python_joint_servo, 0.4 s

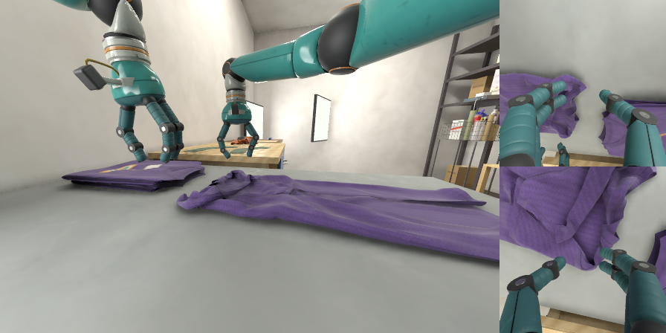R joints 113 47 -72 46 93 -99 -44, 657 -235 100, -9 0 -100, 37 93 -3, 49, tips 0 -34 146, 12 32 147, -12 33 147. L joints 128 41 -88 83 -72 77 116, 540 -16 124, 3 -12 -99, 66 74 -7, 49, tips 0 34 146, 12 -33 147, -12 -33 147. Torso joints 387. Base. Head -26 12. Camera 180 -41 165, 88 -43 -21, -44 -90 0
right.servo_j([1.964, 0.822, -1.263, 0.807, 1.632, -1.724, -0.762])
right.gripper.move(0.049)
right.move_thumb(0.000, -0.034, 0.146)
right.move_index(0.012, 0.032, 0.147)
right.move_middle(-0.012, 0.033, 0.147)
left.servo_j([2.233, 0.719, -1.535, 1.455, -1.261, 1.348, 2.030])
left.gripper.move(0.049)
left.move_thumb(0.000, 0.034, 0.146)
left.move_index(0.012, -0.033, 0.147)
left.move_middle(-0.012, -0.033, 0.147)
torso.move(0.387)
base.move(0.000, 0.000, 0.000)
head.move(-0.453, 0.209)

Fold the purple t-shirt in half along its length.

right.servo_j([1.954, 0.864, -1.251, 0.912, 1.584, -1.647, -0.455])
right.gripper.move(0.050)
right.move_index(0.012, 0.033, 0.147)
left.gripper.move(0.050)
